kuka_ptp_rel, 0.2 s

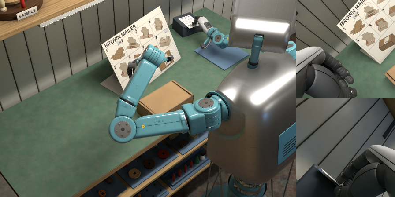R joints 70 42 -80 58 -52 -36 133, 770 -410 861, 80 -17 -58, 56 -12 82, 4, tips 15 35 124, 21 54 126, 4 55 126. L joints 91 66 -41 134 80 -105 59, 428 275 1075, 0 0 -100, -100 0 0, 8, tips 15 -35 124, 21 -58 125, 4 -58 125. Torso joints 226. Base. Camera -563 1065 2197, 55 -47 -69, -65 -76 -1

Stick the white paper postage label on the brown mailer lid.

R: PTP_REL {A1 0.00, A2 -0.05, A3 0.00, A4 -0.11, A5 -0.05, A6 0.04, A7 0.07}
R: GRIP(0.0)
R: SET_thumb({thumb_x 0.0, thumb_y 1.1, thumb_z -0.3})
R: SET_index({index_x 0.1, index_y -0.5, index_z -1.0})
R: SET_middle({middle_x 0.0, middle_y -1.7, middle_z 0.1})
L: PTP_REL {A1 0.01, A2 -0.05, A3 -0.03, A4 -0.04, A5 -0.04, A6 -0.02, A7 0.00}
L: GRIP(8.2)
